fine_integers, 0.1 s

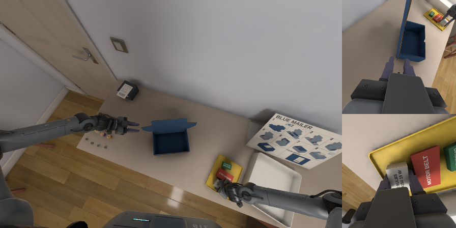R 106 -328 888, 0 0 -100, 80 -60 0, 47. L 400 236 1077, 11 -72 -68, -98 -19 4, 29. Base. Head 5 69. Camera 216 5 1840, 36 3 -93, 9 -100 0
10568,-32819,88802,28060,14107,1,4656,40026,23564,107703,19212,-15611,7954,2899,0,0,0,889,11994

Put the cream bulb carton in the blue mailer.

10658,-32710,90502,28052,14109,4,4265,40027,23563,107704,19212,-15611,7954,2899,-1,3,0,919,11992
